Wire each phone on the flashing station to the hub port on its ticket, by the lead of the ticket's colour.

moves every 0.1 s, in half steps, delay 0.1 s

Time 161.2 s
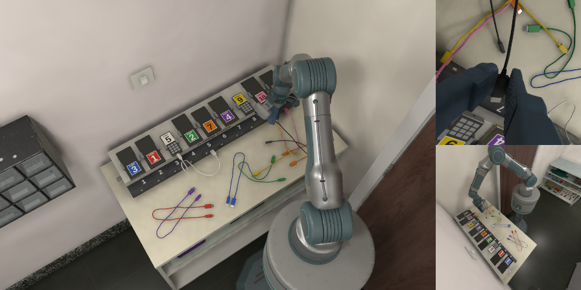C561 R538865476488598483443480420014e553726427

R472590512501534501500
R481590510503528503500
R486584512504524501500
R487572515503520499500
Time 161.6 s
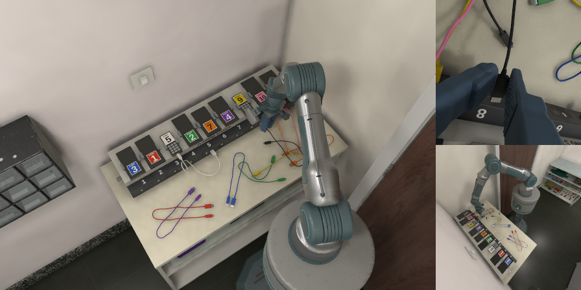C561 R532884479484598487424480438014e550740434

R486544519502512501500
R485518519502506501500
R491500513
hold
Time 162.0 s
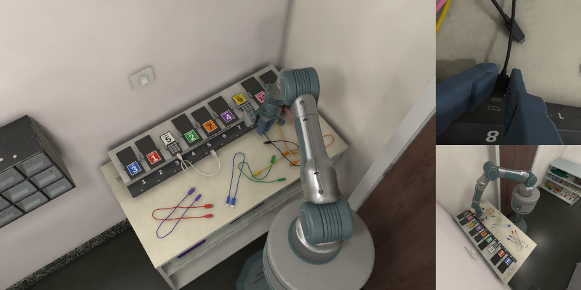C561 R529895483483598489419480446014e549750438

hold
hold
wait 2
R497496496
R497494494
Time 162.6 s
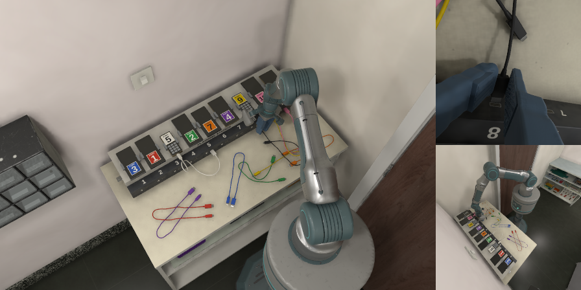C561 R529895483483598490418480446014e548751438

hold
hold
hold
R497498501
R495498504503502499500
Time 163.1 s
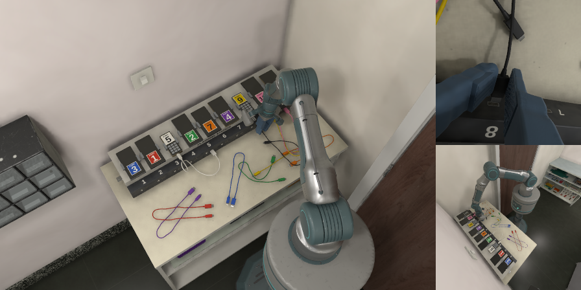C561 R528895483483598490418480446014e548750438

R495498504502502501500
R494498503
R495498504
R494496506
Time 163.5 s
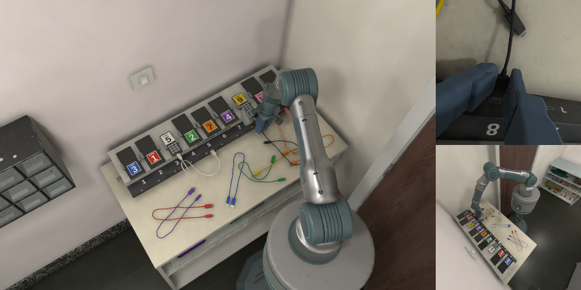C561 R528895484483598490418480446014e548751438

R494496508499500502500
R491496509
R488498514
R486498518
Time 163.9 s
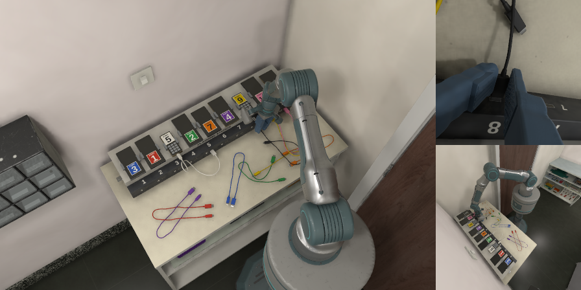C561 R527895485482598489418479447014e548752438

R484498523
R482498527506500501500
R486498518505500498500
R490496511504500497494
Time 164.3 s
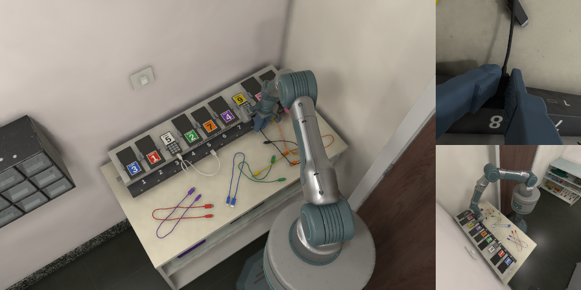C561 R526895487482598489418479447006e547754439

R490498511
R493500510504498502500
R496500503
R500498496
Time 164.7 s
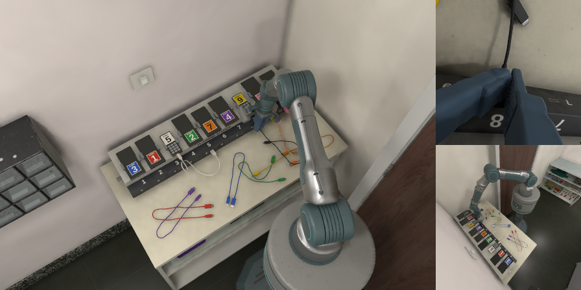C561 R526895487483598490417480448000e547754439

R501498494
hold
R500496496500500500522
hold
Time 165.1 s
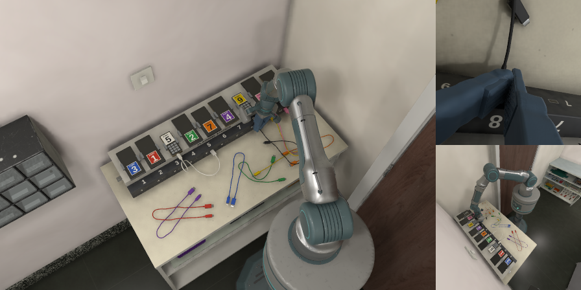C561 R526896486483598491418481447000e547752438

hold
hold
hold
hold
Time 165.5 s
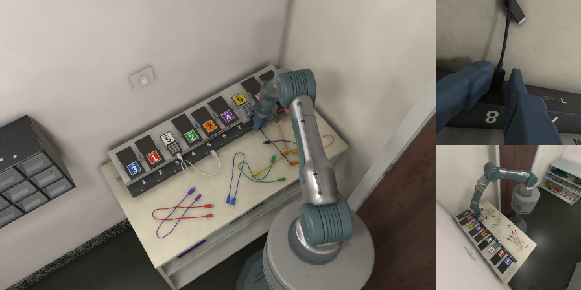C561 R526894486483598491418481446022e547752438

hold
hold
hold
R499488497
R503480499
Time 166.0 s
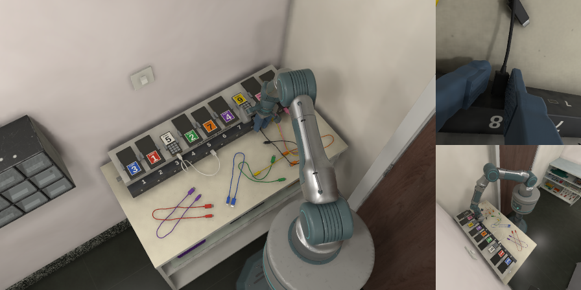C561 R526895486483598491418481447022e547752438

R504466500
R506456501
R504456500
R503466499
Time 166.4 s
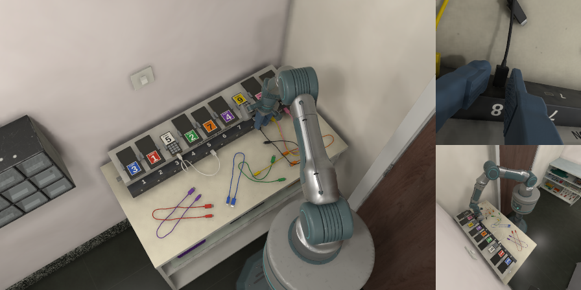C561 R527890487483598491418481447022e548748437

R501480498
R501490498
hold
hold
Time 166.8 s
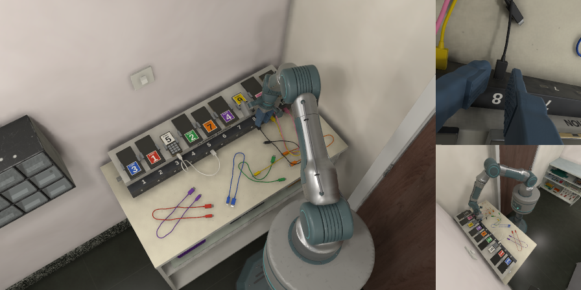C561 R527885487483598491418481447022e548745436

R505502491502500496500
R508506484505498491500
R513512475507498488500
R517516473509496484500
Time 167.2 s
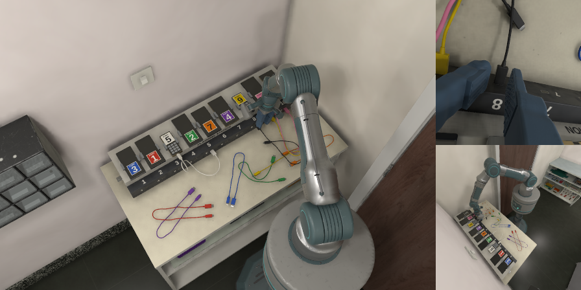C561 R529886486487599493417485446022e548744435

R517516475506496485500
R510508483504498489500
R505502492
hold
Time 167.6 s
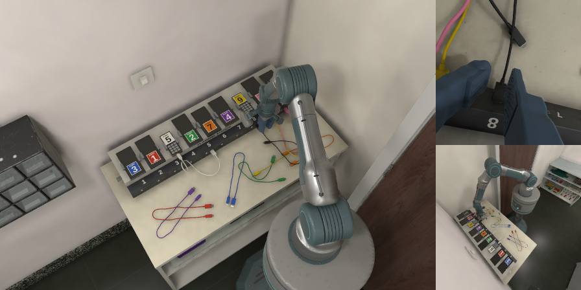C561 R532889482495600497417494444022e545743434

hold
R499508497
R499520494501500498500
R499530494
R498532496
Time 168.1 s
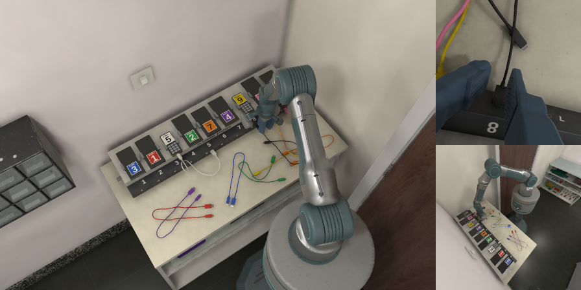C561 R532892481496600497417495444022e545744435

R499528497
R499522497502500501478
R501510498
R503502499
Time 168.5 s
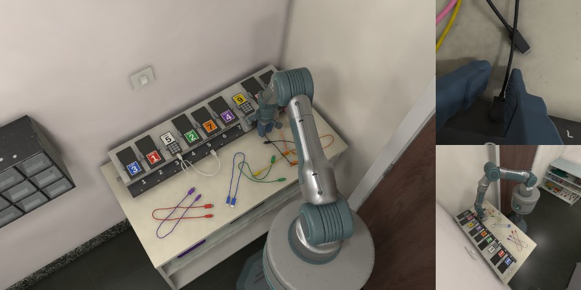C561 R531898481496600497417495444022e544749437

hold
hold
hold
hold
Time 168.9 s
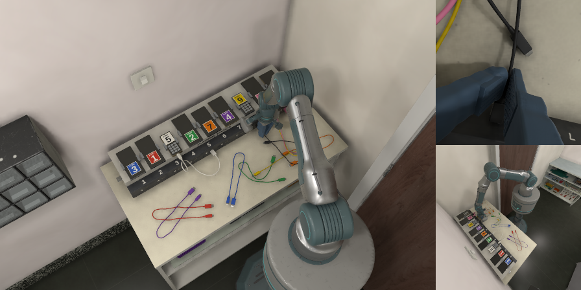C561 R532899481496600497418495444003e544750437

hold
R501496498500502496500
R501496498501504491500
R499496497502506489500
R499496497503506492500
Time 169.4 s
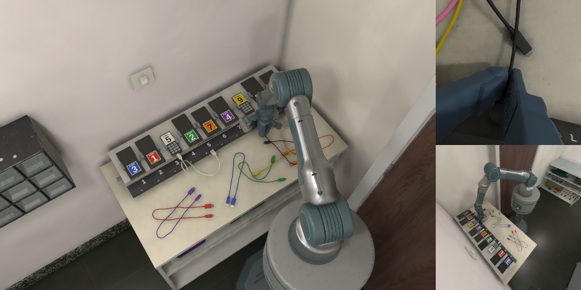C561 R532898481499600498417498445003e543750437

R497498501
R496498502499500502500
R494498506496500507500
R492498509496500507500
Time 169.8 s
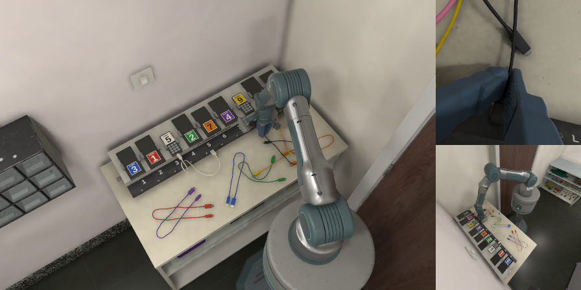C561 R532898481501600497416499446003e542750437

R493498515504502493500
R494496517513502482500
R489494517508500491500
R486494515499500509500
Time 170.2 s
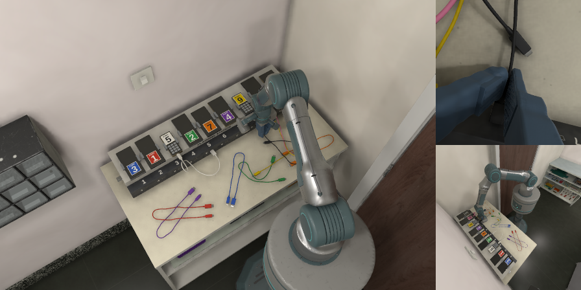C561 R532899481506600499416505447003e540751436

R489496517
R491496518502500504500
R496494510
R499494502506500499500
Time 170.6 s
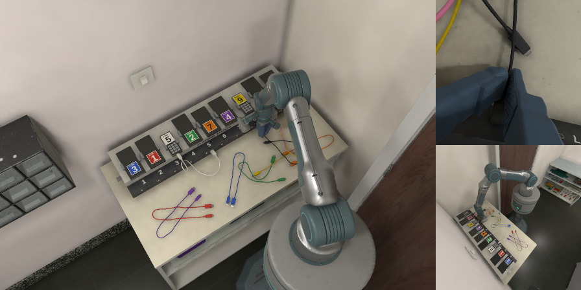C561 R532899481502600497416500447003e541751437

R501494498
R502494497
hold
R502494497500500500500
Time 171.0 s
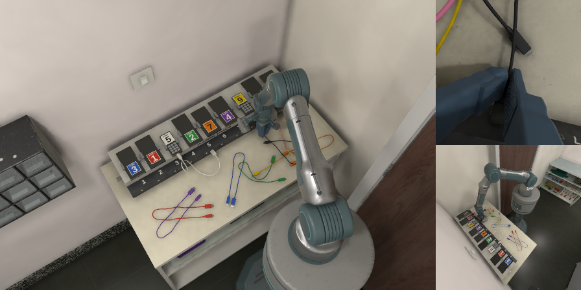C561 R532899481503600499416501446003e541750436

hold
hold
R500496496500500500515
hold
